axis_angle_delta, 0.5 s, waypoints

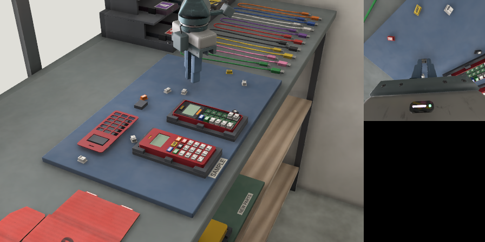R 634 -58 42, 1 1 -100, -83 56 0, 12. Camera 301 816 556, 31 -76 -57, -92 -38 0

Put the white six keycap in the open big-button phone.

position: -7.8 7.7 2.6; rotation: -0.01 0.01 -1.00 38.0; gripper: 0.8
